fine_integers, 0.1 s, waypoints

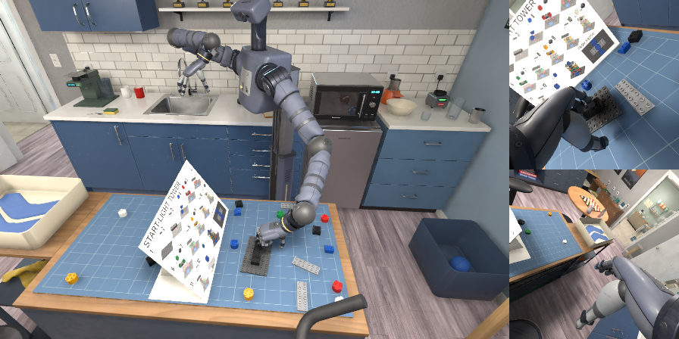R 373 9 448, 0 0 -100, 100 0 0, 96, tips 15 -12 123, 21 106 124, 4 106 125, -13 107 122, -28 104 102. L 299 630 49, 1 0 -100, -80 60 -1, 45, tips 15 -6 124, 16 -88 126, 6 -44 74, -10 -40 66, -22 -39 60. Base. Camera 600 1169 819, -33 -75 -57, -91 41 -1
37306,946,44766,-22203,-22208,-24,9600,1494,-1204,12306,2111,10566,12424,395,10633,12532,-1255,10669,12162,-2816,10436,10223,29863,63047,4854,-14043,27989,-95,4487,1509,-568,12417,1635,-8756,12554,629,-4355,7402,-1017,-3992,6614,-2172,-3931,5991,0,0,0

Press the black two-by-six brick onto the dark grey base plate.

36810,350,44712,-22204,-22213,-12,9600,1492,-1200,12307,2112,10562,12425,393,10631,12533,-1256,10666,12164,-2816,10434,10224,29454,63360,2151,-14109,28054,41,4487,1510,-506,12415,1523,-8772,12570,630,-4356,7411,-1022,-3985,6613,-2149,-3934,5997,-34,1,-1
